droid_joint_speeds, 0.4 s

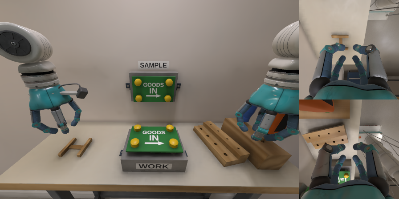R joints 71 71 -83 122 -97 74 112, 372 -283 158, -1 0 -100, -70 72 0, 30, tips 0 -22 123, 22 0 124, 0 22 123, -21 0 123. L joints 68 63 -77 114 -98 77 -70, 406 257 149, 0 -1 -100, -72 -70 0, 31, tips 0 22 123, 22 0 123, 0 -22 123, -22 0 123. Torso joints 570. Base. Head 0 25. Camera 168 0 347, 91 0 -42, 0 -100 0

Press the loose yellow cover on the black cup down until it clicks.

done
